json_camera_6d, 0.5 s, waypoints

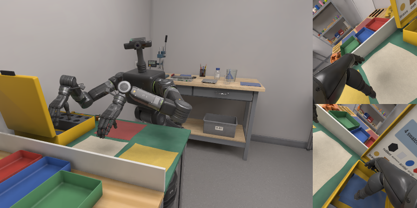R -510 87 1070, 1 96 26, -23 26 -94, 93, tips 15 -7 124, 21 101 126, 4 101 125, -13 101 122, -28 99 105. L -240 130 969, -9 95 31, 47 -23 85, 96, tips 15 12 123, 22 -106 124, 4 -106 126, -13 -107 122, -28 -104 102. Base. Camera 1307, 2 -96 -29
{"right": {"position": [-0.510, 0.087, 1.070], "rotation": [0.973, 0.051, -0.224, -0.229, 0.260, -0.938], "gripper": 0.093, "thumb": [0.015, -0.007, 0.124], "index": [0.021, 0.101, 0.126], "middle": [0.004, 0.101, 0.125], "ring": [-0.013, 0.101, 0.122], "little": [-0.028, 0.099, 0.105]}, "left": {"position": [-0.240, 0.130, 0.969], "rotation": [-0.877, -0.221, 0.426, 0.472, -0.231, 0.851], "gripper": 0.096, "thumb": [0.015, 0.012, 0.123], "index": [0.022, -0.106, 0.124], "middle": [0.004, -0.106, 0.126], "ring": [-0.013, -0.107, 0.122], "little": [-0.028, -0.104, 0.102]}, "base": [0.000, 0.000, 0.000]}

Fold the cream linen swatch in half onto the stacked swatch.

{"right": {"position": [-0.401, 0.118, 1.024], "rotation": [0.983, 0.000, -0.183, -0.177, 0.268, -0.947], "gripper": 0.096, "thumb": [0.015, -0.012, 0.123], "index": [0.021, 0.106, 0.124], "middle": [0.004, 0.107, 0.125], "ring": [-0.013, 0.107, 0.122], "little": [-0.028, 0.104, 0.102]}, "left": {"position": [-0.238, 0.149, 0.969], "rotation": [-0.877, -0.221, 0.426, 0.472, -0.231, 0.851], "gripper": 0.096, "thumb": [0.015, 0.011, 0.124], "index": [0.022, -0.106, 0.124], "middle": [0.004, -0.105, 0.125], "ring": [-0.013, -0.107, 0.122], "little": [-0.028, -0.103, 0.103]}, "base": [0.000, 0.000, 0.000]}
